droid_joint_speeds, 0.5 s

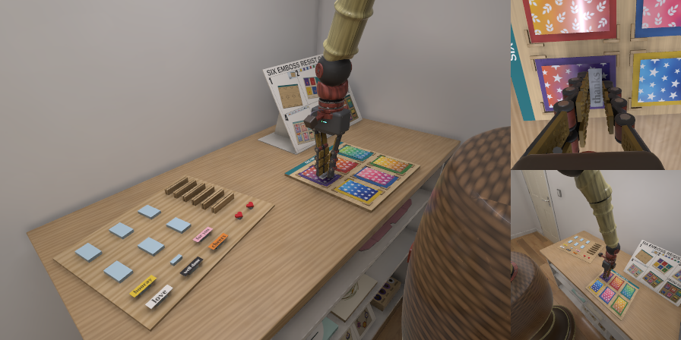R joints 28 30 53 71 1 25 64, 520 -259 40, 0 1 -100, -100 5 1, 16. Torso joints 410. Base. Camera 118 435 489, 61 -62 -49, -73 -68 -5

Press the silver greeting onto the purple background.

[0.00, 0.03, 0.00, -0.02, 0.00, -0.02, 0.01, 0.76, 0.000, 0.000, 0.000, 0.000]
